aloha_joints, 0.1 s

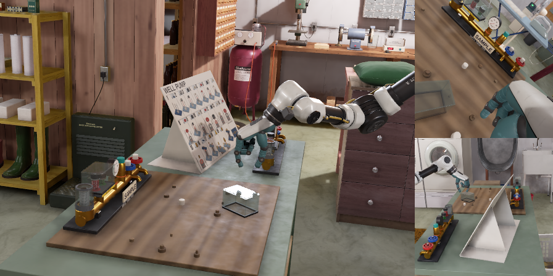R joints 16 42 86 15 -77 46, 480 -562 998, 0 0 -100, 67 -75 0, 19, tips 15 23 124, 15 70 126, 7 43 74, -10 40 66, -21 39 60. Torso joints 446. Base. Camera 1609 318 1482, -70 -65 -28, -69 72 4
[0.287, 0.732, 1.506, 0.263, -1.345, 0.796, 0.20, 0.015, 0.023, 0.124, 0.015, 0.070, 0.126, 0.007, 0.043, 0.074, -0.010, 0.040, 0.066, -0.021, 0.039, 0.060, 0.446, 0.000, 0.000, 0.000]

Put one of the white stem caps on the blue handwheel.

[0.267, 0.667, 1.408, 0.196, -1.230, 0.788, 0.13, 0.015, 0.027, 0.123, 0.015, 0.063, 0.125, 0.007, 0.043, 0.073, -0.010, 0.040, 0.065, -0.021, 0.039, 0.059, 0.446, 0.000, 0.000, 0.000]
